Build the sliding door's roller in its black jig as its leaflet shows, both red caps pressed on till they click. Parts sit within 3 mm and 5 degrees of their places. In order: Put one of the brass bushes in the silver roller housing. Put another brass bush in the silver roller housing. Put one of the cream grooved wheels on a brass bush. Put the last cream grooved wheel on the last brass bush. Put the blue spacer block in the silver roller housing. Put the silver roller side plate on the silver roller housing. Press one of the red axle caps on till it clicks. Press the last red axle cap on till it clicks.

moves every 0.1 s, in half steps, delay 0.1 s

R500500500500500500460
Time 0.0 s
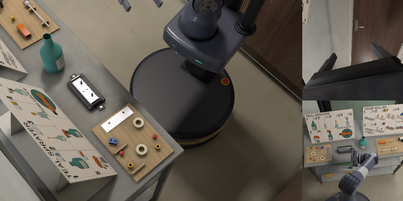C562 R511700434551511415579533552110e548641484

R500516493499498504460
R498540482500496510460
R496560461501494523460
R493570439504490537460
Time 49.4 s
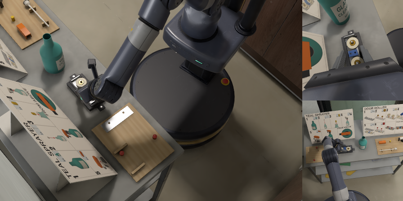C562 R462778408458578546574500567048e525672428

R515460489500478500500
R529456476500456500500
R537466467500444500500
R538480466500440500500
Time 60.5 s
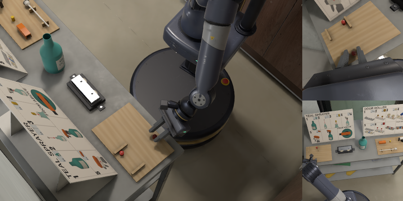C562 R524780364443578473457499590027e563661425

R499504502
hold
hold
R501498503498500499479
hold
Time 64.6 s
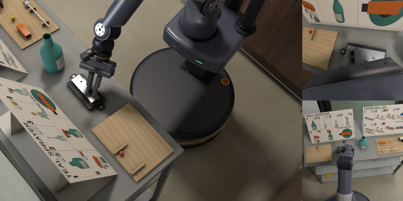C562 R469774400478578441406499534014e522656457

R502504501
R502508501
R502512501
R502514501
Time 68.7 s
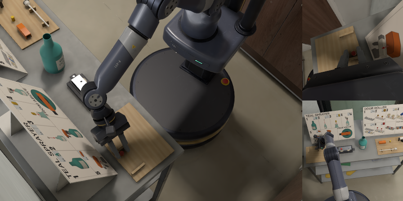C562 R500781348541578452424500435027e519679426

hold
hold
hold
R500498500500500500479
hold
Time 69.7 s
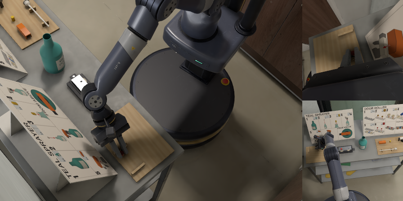C562 R500782348541578452424500435014e518681426

R501480503
R494464513500504500500
R480448532500514500500
R465446558498526499500
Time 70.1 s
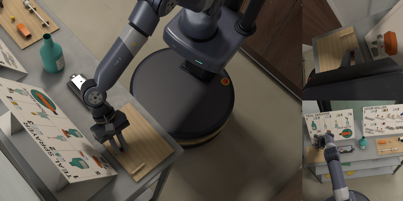C562 R499777350539578451422500437014e519678427

R452458576500536500500
R444470588500540500500
R442478591500542500500
R443486594500542500500
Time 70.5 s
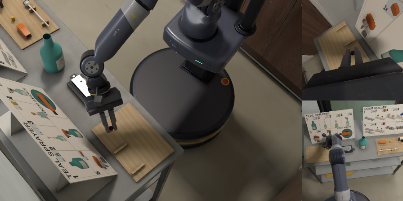C562 R488768366525577442408500460014e521666440

R443490594502544501500
R440494594503544499500
R440496594500544500500
R440500594500544500500
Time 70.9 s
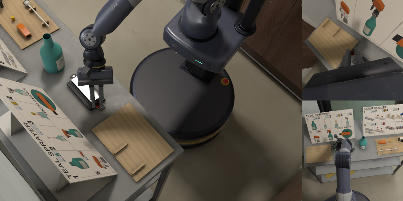C562 R475767386505578437400500491014e521659453

R441506596502544501500
R445510586502540501500
R451516578500536500500
R465520558500528500500
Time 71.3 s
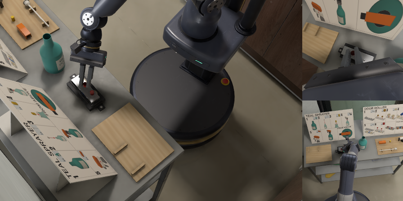C562 R463768406485578439403500523014e521656462

R480520532502516501500
R494516513
R499508504
hold
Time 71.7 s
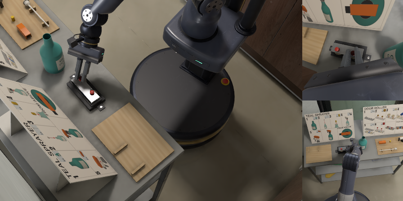C562 R459772412479578441406500533014e518657465

R500498500
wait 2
R500500500
R500504500
R502508501
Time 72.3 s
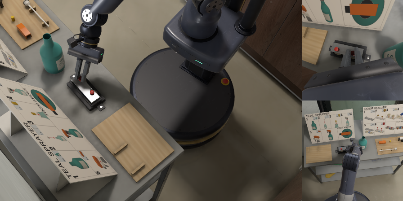C562 R458772412479578441405499533014e518657464

R502510501
R502510501
R502508501
hold
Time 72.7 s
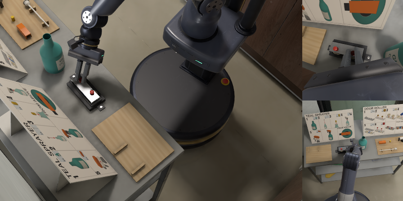C562 R459774412479578441405500533014e516658464

hold
R500504500
R500508500
R500510500
R500512500
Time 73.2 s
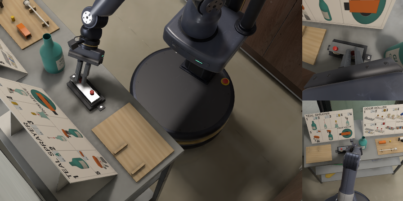C562 R459775412479577440405499533014e516658464

hold
hold
R502504501
R502498501
hold
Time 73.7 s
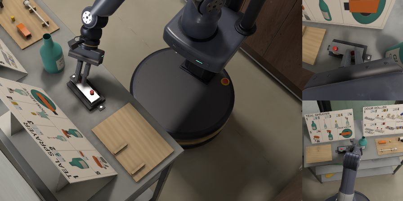C562 R459775412479577440405499533014e516658464

hold
R500498500500500500526
hold
hold
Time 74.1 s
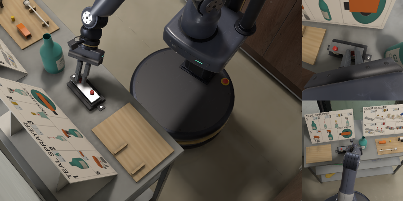C562 R459775412479578441405499533018e516658464

hold
hold
hold
R502496501
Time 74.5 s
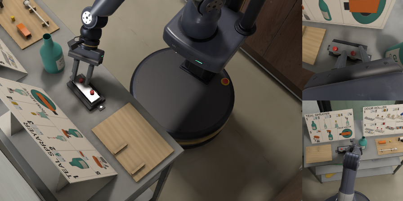C562 R459775412479578441405500533040e516658464

R502482501
R502466501
R502446501
R500430500
